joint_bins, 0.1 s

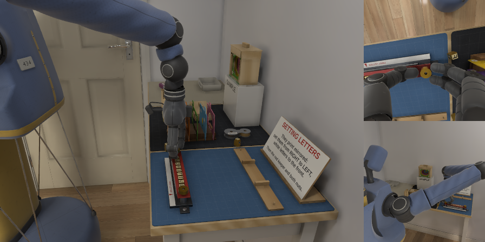R joints 120 42 -125 112 -69 15 67, 721 -273 42, 0 0 -100, 2 100 0, 24, tips 0 -24 159, 15 22 160, -15 22 160. Torso joints 534. Base. Camera 792 -1012 481, -6 91 -41, 100 7 0

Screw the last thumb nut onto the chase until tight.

130 127 125 128 130 129 91 40 128 128 128 128 128 128 128 128 128 128 128 128 128
